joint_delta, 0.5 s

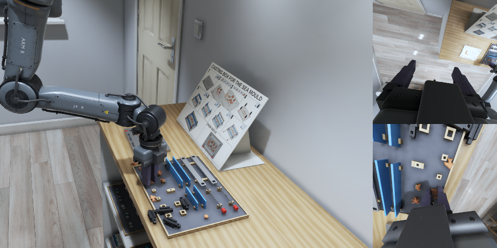R joints -19 -8 11 104 31 -83 22, 289 -318 31, 0 0 -100, -91 -41 0, 18. L joints 153 49 -142 106 -83 35 131, 440 374 555, 0 0 -100, 0 -100 0, 94. Torso joints 726. Base. Camera -6 -1152 665, 39 81 -44, 91 -40 8

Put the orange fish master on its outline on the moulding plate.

R494544431529536459547497 L500500500499500500499500
